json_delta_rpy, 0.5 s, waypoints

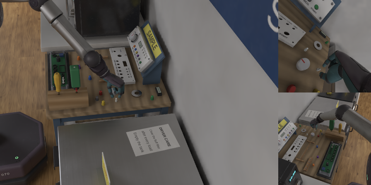R 653 -442 42, -4 -17 -99, 97 -23 0, 9, tips 15 29 125, 15 64 126, 6 44 74, -10 40 66, -21 39 59. Base. Camera 345 -1742 1209, 24 72 -65, 96 -27 5

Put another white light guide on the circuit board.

{"arm": {"position": {"x": 1.7, "y": 0.8, "z": -19.8}, "thumb": {"thumb_x": 0.2, "thumb_y": 0.0, "thumb_z": 0.0}, "index": {"index_x": -0.1, "index_y": 0.3, "index_z": 0.0}, "middle": {"middle_x": 0.0, "middle_y": -0.1, "middle_z": -0.5}, "ring": {"ring_x": 0.0, "ring_y": -0.1, "ring_z": 0.0}, "little": {"little_x": 0.3, "little_y": 0.0, "little_z": 0.0}}}
